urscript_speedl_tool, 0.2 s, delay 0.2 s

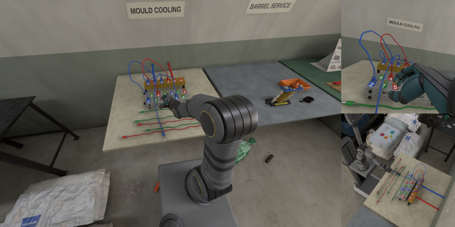R -53 519 509, -59 74 33, 18 -27 94, 22, tips 12 22 104, 20 56 105, 5 56 105. Base. Head -9 52. Camera 674, 0 78 62, 100 0 0

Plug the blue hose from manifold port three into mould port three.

speedl(in_tool([-0.002, -0.050, 0.001, 0.33, -0.31, -0.58]), a=5)
rq_move(187)
set_thumb([0.000, 0.000, 0.000])
set_index([0.000, 0.000, 0.000])
set_middle([0.000, 0.000, 0.000])
set_base([0.000, 0.000, 0.00])
set_head([0.00, 0.00])
